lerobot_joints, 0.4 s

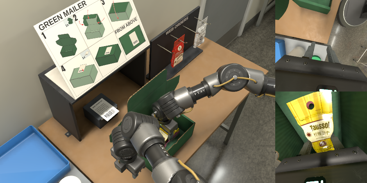R joints 101 -15 -129 51 -69 33 -98, 607 -22 43, -3 -10 -99, 96 -27 0, 59. L joints 124 25 -127 79 -73 37 -142, 597 279 220, -2 -6 -100, -98 22 0, 40. Torso joints 634. Base. Camera 337 665 1190, 33 -55 -76, -86 -51 0
{"right_j1.pos": 100.9, "right_j2.pos": -14.5, "right_j3.pos": -128.6, "right_j4.pos": 51.3, "right_j5.pos": -69.4, "right_j6.pos": 32.9, "right_j7.pos": -97.8, "right_grip.pos": 54, "left_j1.pos": 124.2, "left_j2.pos": 24.7, "left_j3.pos": -127.0, "left_j4.pos": 79.1, "left_j5.pos": -72.8, "left_j6.pos": 37.2, "left_j7.pos": -142.4, "left_grip.pos": 37, "t1.pos": 633.8, "forward.pos": 0.0, "left.pos": 0.0, "turn_left.pos": 0.0}

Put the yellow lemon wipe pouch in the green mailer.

{"right_j1.pos": 99.6, "right_j2.pos": -14.9, "right_j3.pos": -129.4, "right_j4.pos": 50.2, "right_j5.pos": -68.7, "right_j6.pos": 32.6, "right_j7.pos": -97.9, "right_grip.pos": 79, "left_j1.pos": 124.2, "left_j2.pos": 24.7, "left_j3.pos": -127.1, "left_j4.pos": 79.1, "left_j5.pos": -72.8, "left_j6.pos": 37.3, "left_j7.pos": -142.4, "left_grip.pos": 37, "t1.pos": 633.9, "forward.pos": -0.2, "left.pos": 0.0, "turn_left.pos": 0.0}
